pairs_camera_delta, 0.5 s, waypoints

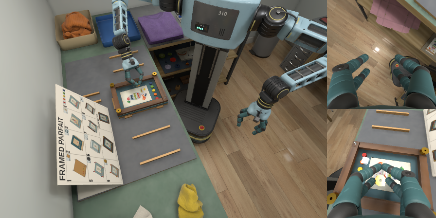R -142 -141 981, 32 89 31, -88 40 -26, 0, tips 18 -6 130, 19 8 130, -19 16 131, -19 -21 131. L 382 75 819, -13 69 71, -82 -48 31, 55, tips 19 35 131, 19 -35 131, -19 -35 131, -19 35 131. Base. Camera 1636, -1 -54 -84

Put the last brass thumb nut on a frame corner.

R: position x=+130 y=+52 z=-27 rotation rx=-0.3 ry=-14.7 rz=-23.8 thumb thumb_x=+0 thumb_y=+3 thumb_z=-1 index index_x=+0 index_y=-4 index_z=-1 middle middle_x=+0 middle_y=-6 middle_z=-2 ring ring_x=+0 ring_y=+5 ring_z=-2 | L: position x=+0 y=-1 z=+0 grip=+1 thumb thumb_x=+0 thumb_y=+1 thumb_z=+0 index index_x=+0 index_y=+0 index_z=+0 middle middle_x=+0 middle_y=+0 middle_z=+0 ring ring_x=+0 ring_y=+0 ring_z=+0 | base forward=+0 left=+0 turn_left=+0.0
